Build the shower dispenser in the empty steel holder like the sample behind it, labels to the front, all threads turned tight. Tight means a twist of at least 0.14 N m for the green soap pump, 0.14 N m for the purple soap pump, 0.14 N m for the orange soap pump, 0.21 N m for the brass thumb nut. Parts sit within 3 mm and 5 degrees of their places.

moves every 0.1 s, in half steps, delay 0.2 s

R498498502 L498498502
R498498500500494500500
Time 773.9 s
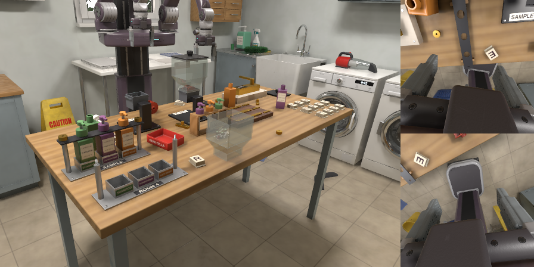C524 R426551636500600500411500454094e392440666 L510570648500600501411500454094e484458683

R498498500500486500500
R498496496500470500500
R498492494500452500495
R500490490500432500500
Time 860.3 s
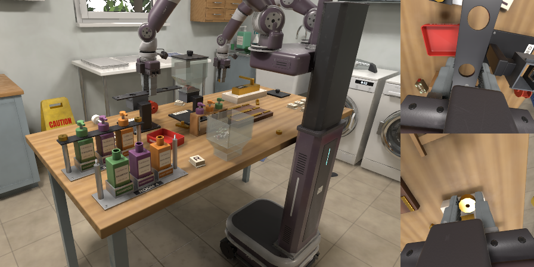C524 R537598667499600501439498579027e576488643 L453584526501600501433500574042e500474533

R638482507498540498500
R638488509500540498500
R638492507500540498500
R638492507500540498500
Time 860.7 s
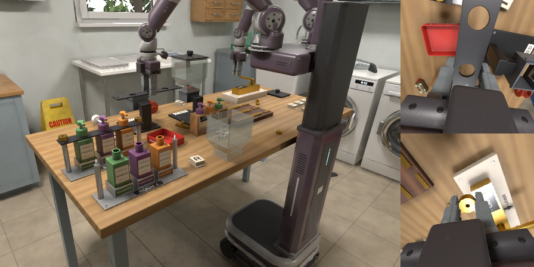C524 R562591669498600500461499592027e589473646 L453583526501600501433500574042e500475533

R638492507500540498500
R638494507500540498500
R640494507498540498500
R638494509498540498500
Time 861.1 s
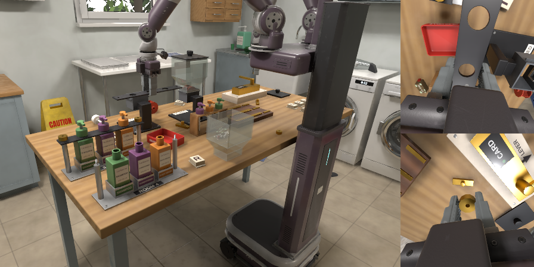C524 R589589670498600501488499599027e604466650 L453584526501600501433500574042e500475533

R638492509500540498500
R640494507500540498500
R634494505500538498500
R618496503500532498500
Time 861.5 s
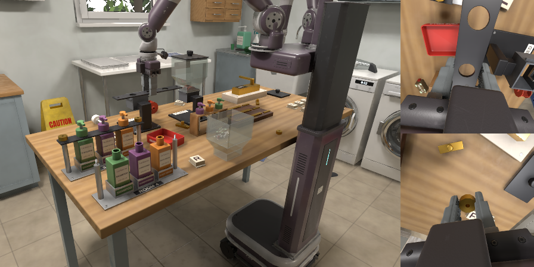C524 R617588672498600500517500599027e623463654 L453583526501600501433500574042e500475533

R596496501500528496500
R568496502500520496500
R544498502498512498500
R524500502
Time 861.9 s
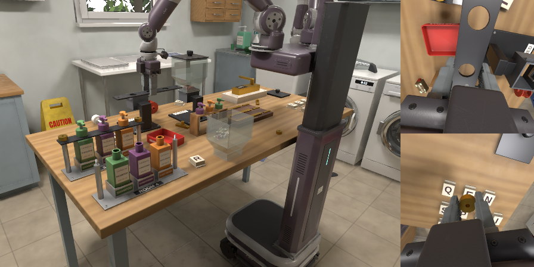C524 R641587673499600501540500592027e640462655 L453583526500600501433500574042e500475533

R510500500500502500500
hold
hold
hold
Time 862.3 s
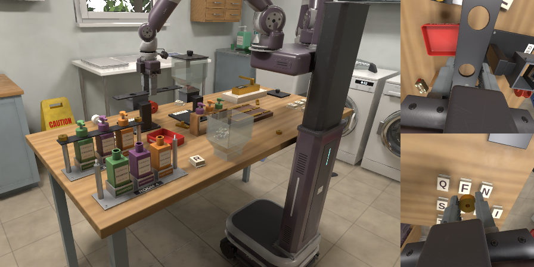C524 R646587673500600500545500589027e644462655 L453583526500600500433500574042e500475533

hold
hold
R502500500
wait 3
B498501500
B492505500
R502498498 B484511500
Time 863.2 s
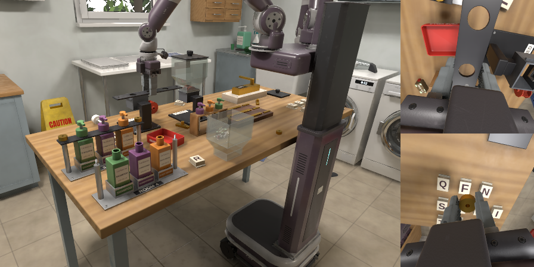C524 R646587673500600500545500589027e644462655 L453583526500600500433500574042e500475533

B475516500
B466521501
B458526501
B453530501
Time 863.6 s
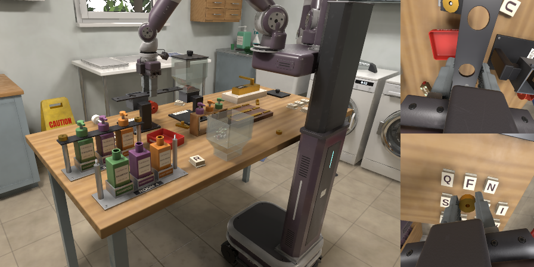C524 R647587667500600500545500589027e645462648 L454583520500600500433500574042e501474526

B448533501
B444536501
B441538501
B440538501
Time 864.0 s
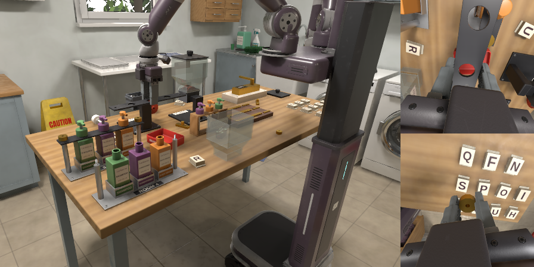C524 R651587641500600500544500590027e648462626 L459583493500600500433500574042e505475503

B439538501
B442536501
B445535501
B451531501
